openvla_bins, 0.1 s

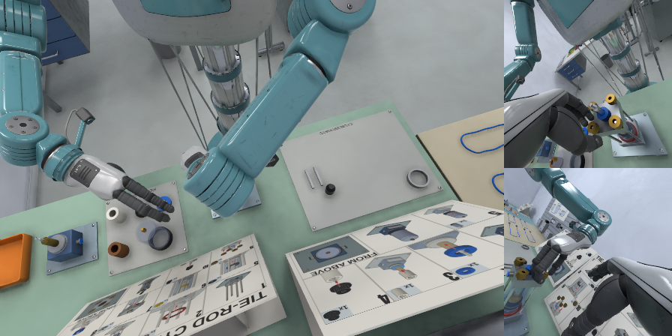R -187 58 512, 55 46 70, 67 27 -69, 96, tips 15 -12 123, 21 106 124, 4 106 125. L -84 26 560, 9 43 90, 68 63 -37, 30, tips 15 -24 125, 22 -70 126, 4 -69 125. Base. Camera 669, -10 -43 -90

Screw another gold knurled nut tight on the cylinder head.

128 128 128 128 128 128 255 128 128 128 128 128 128 128 128 128 128 128 128 128 126 119 73 128 128 128 128 128 128 128 128 128 128 128 128
